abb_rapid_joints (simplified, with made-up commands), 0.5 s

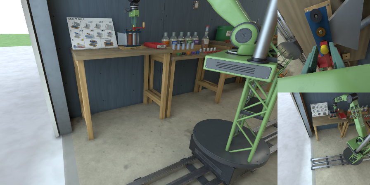R joints -3 42 82 0 56 -69, 960 50 989, 0 0 -100, 95 -32 0, 34. Torso joints 583. Base. Camera -192 1126 1018, 65 -65 -40, -70 -71 1
MoveAbsJ [-3.1,41.5,82.4,0.2,55.9,-68.6], v10, fine, tool0;
g_MoveTo 34.0;
Set_torso [582.5];
Set_base [0.0,0.0,0.0];

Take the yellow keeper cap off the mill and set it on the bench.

g_MoveTo 0.0;
